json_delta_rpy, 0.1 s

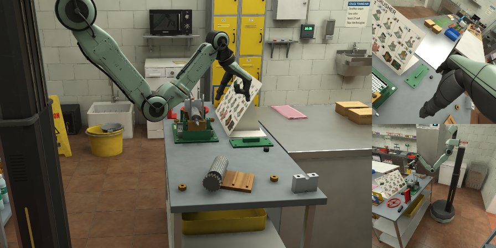R 644 192 1099, -13 10 -99, 98 15 -11, 81, tips 19 -12 148, 19 124 149, 8 52 90, -13 48 80. Base. Camera 298 -1122 1460, 10 94 -33, 99 -11 0

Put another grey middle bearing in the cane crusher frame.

{"arm": {"position": {"x": 9.6, "y": -21.0, "z": -4.8}, "rotation": {"roll": 0.2, "pitch": 0.1, "yaw": 0.6}}}
